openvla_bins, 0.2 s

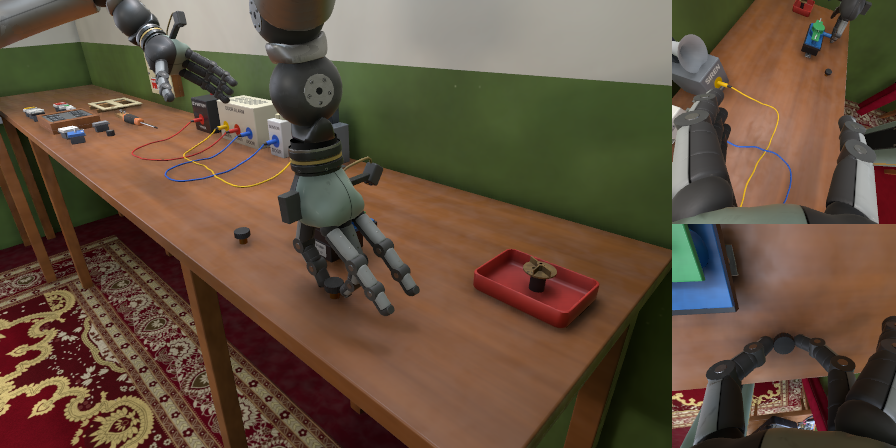R -2 70 560, 13 91 39, 70 19 -68, 23, tips 0 -21 145, 23 102 129, 0 19 147, -23 103 129. L -277 -268 899, 66 72 -20, -56 31 -77, 126, tips 0 76 145, 23 -74 147, 0 -74 147, -23 -74 147. Base. Camera 335, -5 -90 -44

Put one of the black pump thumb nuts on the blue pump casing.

128 128 128 128 128 128 10 128 135 125 128 124 131 128 117 124 128 124 131 128 128 128 128 128 128 255 128 128 128 128 128 128 128 128 128 128 128 128 128 128 128
